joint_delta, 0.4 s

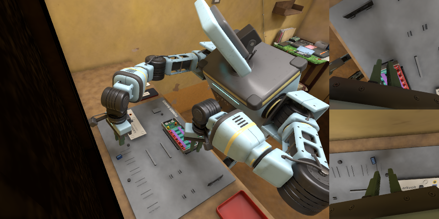R joints 131 2 -86 46 89 -95 33, 668 -49 900, 6 -1 -100, 17 -99 2, 21. L joints 138 36 -92 122 -78 89 -40, 413 118 884, 0 -1 -100, 81 -59 1, 14. Torso joints 290. Base. Camera 754 408 1483, -39 -62 -68, -87 49 5

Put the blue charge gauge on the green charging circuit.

R486402498343476530440500 L476659529553492545053500 B500500500
